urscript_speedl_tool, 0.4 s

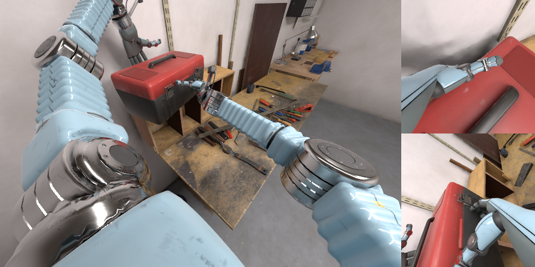R -66 253 571, -93 -10 36, 31 36 88, 108, tips 16 22 126, 26 183 112, 2 196 113, -14 184 111, -40 174 81. L -207 206 650, 74 62 -24, 40 -71 -58, 98, tips 110 -75 71, 35 -183 113, 10 -195 113, -14 -186 109, -44 -178 73. Camera 685, 0 71 71, 100 0 0

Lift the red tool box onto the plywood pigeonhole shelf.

speedl(in_tool([0.008, 0.017, -0.020, -0.12, -0.01, -0.04]), a=5) # right
rq_move(0) # right
set_thumb([0.000, 0.000, 0.000]) # right
set_index([0.000, 0.000, 0.000]) # right
set_middle([0.028, 0.003, 0.001]) # right
set_ring([0.000, 0.000, 0.000]) # right
set_little([0.000, 0.000, 0.000]) # right
speedl(in_tool([-0.002, -0.008, -0.008, 0.07, 0.01, -0.04]), a=5) # left
rq_move(36) # left
set_thumb([0.000, 0.000, 0.000]) # left
set_index([0.000, 0.000, 0.000]) # left
set_middle([-0.002, 0.002, 0.003]) # left
set_ring([-0.003, 0.002, 0.002]) # left
set_little([0.000, 0.000, -0.002]) # left
